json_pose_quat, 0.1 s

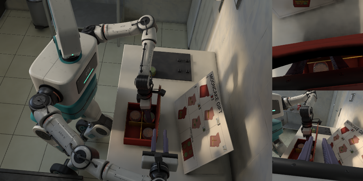R 554 -180 275, -25 93 -26, 97 26 0, 30. L 459 34 54, 19 5 -98, 27 -96 0, 64. Base. Camera 613 -734 1256, -18 58 -79, 94 34 4
{"right": {"position": [0.554, -0.180, 0.275], "rotation": [0.484, -0.483, -0.629, -0.371], "gripper": 0.030}, "left": {"position": [0.459, 0.034, 0.054], "rotation": [0.011, -0.986, -0.133, -0.096], "gripper": 0.064}, "base": [0.000, 0.000, 0.000]}

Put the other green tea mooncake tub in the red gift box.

{"left": {"position": [0.454, 0.045, 0.084], "rotation": [0.012, -0.987, -0.133, -0.083], "gripper": 0.078}}
